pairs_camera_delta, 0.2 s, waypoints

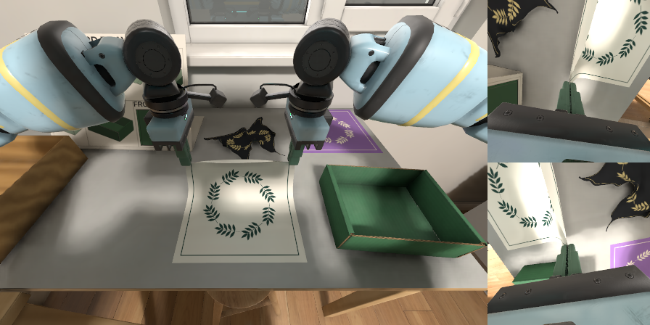R 110 -10 408, 0 69 72, -1 -72 69, 2. L -128 -8 408, 0 70 71, 0 71 -70, 0. Base. Head 0 46. Camera 1154, 0 -70 -72

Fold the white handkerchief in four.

R: position x=+0 y=+4 z=-20 rotation rx=-0.2 ry=+0.0 rz=+0.0 grip=-1 | L: position x=+0 y=+4 z=-20 rotation rx=-0.2 ry=-0.2 rz=-0.1 grip=-1 | base forward=+0 left=+0 turn_left=+0.0 | head pan=+0.0 tilt=-0.6
